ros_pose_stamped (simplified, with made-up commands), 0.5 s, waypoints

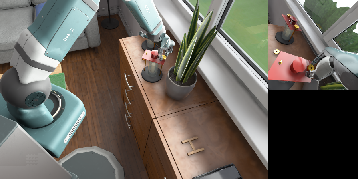R 619 -261 163, -1 0 -100, 89 -45 -1, 13, tips 16 27 125, 15 65 126, 6 44 70. Base. Camera -90 -353 810, 56 19 -80, 37 -93 3
pose: {position: {x: 0.6187, y: -0.2608, z: 0.1633}, orientation: {x: -0.852, y: -0.523, z: 0.007, w: 0.002}}
gripper: {position: 0.0127}
thumb: {thumb_x: 0.0163, thumb_y: 0.0267, thumb_z: 0.1251}
index: {index_x: 0.0150, index_y: 0.0651, index_z: 0.1259}
middle: {middle_x: 0.0065, middle_y: 0.0438, middle_z: 0.0701}
base: {forward: 0.0000, left: 0.0000, turn_left: 0.000}

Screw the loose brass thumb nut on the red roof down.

pose: {position: {x: 0.6187, y: -0.2610, z: 0.1632}, orientation: {x: -0.852, y: -0.524, z: 0.005, w: 0.003}}
gripper: {position: 0.0058}
thumb: {thumb_x: -0.0015, thumb_y: 0.0324, thumb_z: 0.1246}
index: {index_x: 0.0314, index_y: 0.0599, index_z: 0.1254}
middle: {middle_x: 0.0064, middle_y: 0.0437, middle_z: 0.0702}
base: {forward: 0.0000, left: -0.0002, turn_left: 0.000}
